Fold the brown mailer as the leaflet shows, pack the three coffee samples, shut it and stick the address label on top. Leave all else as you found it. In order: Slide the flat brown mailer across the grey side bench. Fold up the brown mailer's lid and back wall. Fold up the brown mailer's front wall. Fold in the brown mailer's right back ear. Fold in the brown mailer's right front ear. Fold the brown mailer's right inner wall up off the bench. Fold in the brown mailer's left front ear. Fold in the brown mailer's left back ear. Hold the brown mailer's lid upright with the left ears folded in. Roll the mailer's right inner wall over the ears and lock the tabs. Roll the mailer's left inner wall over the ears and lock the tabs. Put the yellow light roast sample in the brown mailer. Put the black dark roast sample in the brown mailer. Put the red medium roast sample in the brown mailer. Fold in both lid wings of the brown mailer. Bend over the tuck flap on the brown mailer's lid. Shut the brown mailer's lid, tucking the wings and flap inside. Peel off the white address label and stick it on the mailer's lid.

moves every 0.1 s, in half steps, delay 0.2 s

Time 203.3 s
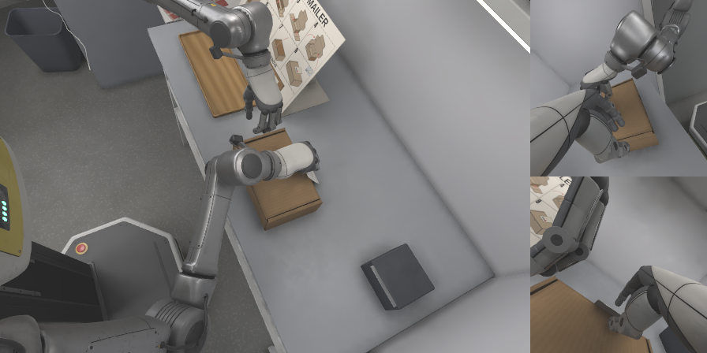C565 R544681342537591516584459535011t515531634i516570636m507547580r489543572e476668244 L512670366486599494442497581027t515471634i525428636m506428635r489427631e425615424

R502502504
R504504503i501494500
R505502502t500503501i500495500
R506502499i500494500
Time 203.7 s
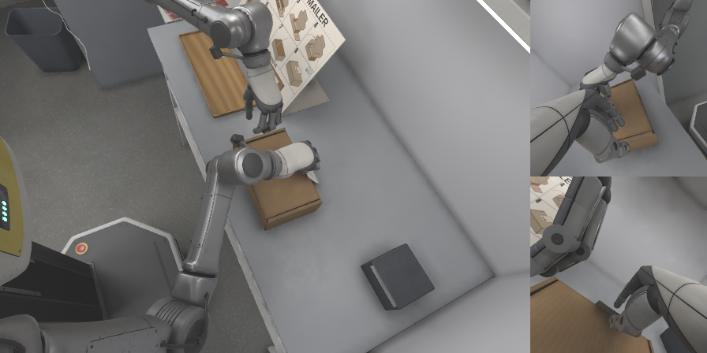C565 R545681342537591516584459535005t516535634i517565636m507547580r489543572e476668245 L512670366486599494442497581027t515471634i525428636m506428635r489427631e425615424

R506504499t501504500i501494499
R506504499t501505500i501495499
R507504501t501505500i501496499
Ri500498500
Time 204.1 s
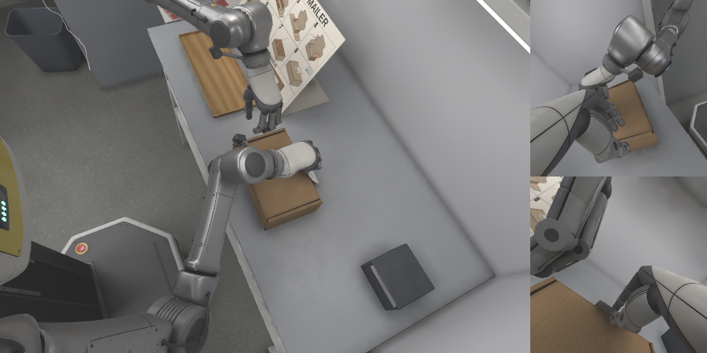C565 R546682343537591516584459535000t517539634i518558636m507547580r489543572e476667245 L512670366487599494442497581027t515471634i525428636m506428635r489427631e425615424

R502502499t501504500i499500500
Rt500503499i500496499
R502498499t500507497i501492497m500500498r500501498
R501480497502500495500t501510496i502487495m500500496r500500497
